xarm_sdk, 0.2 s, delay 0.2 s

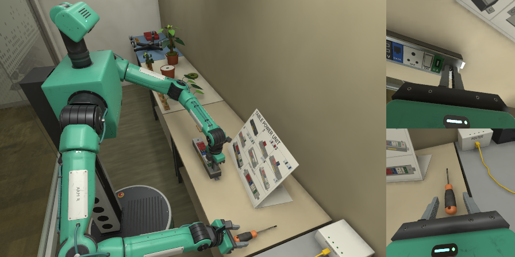R 579 -516 59, 82 13 -56, 17 -99 1, 60. L 562 -148 58, -2 0 -100, 32 -95 -1, 8. Base. Camera 362 -911 942, 10 78 -62, 99 -16 -4
right.set_servo_cartesian([579.4, -516.1, 58.5, 179.3, -56.2, 10.1])
right.set_gripper_position(463)
left.set_servo_cartesian([561.8, -148.2, 58.4, -179.6, 1.4, 18.4])
left.set_gripper_position(60)
base.move(0.0, 0.0, 0.0)

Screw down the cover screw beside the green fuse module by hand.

right.set_servo_cartesian([579.6, -516.0, 58.5, 179.3, -56.1, 10.1])
left.set_servo_cartesian([564.8, -147.8, 61.3, -180.3, 0.8, -28.5])
left.set_gripper_position(0)
base.move(0.1, -0.1, 0.0)
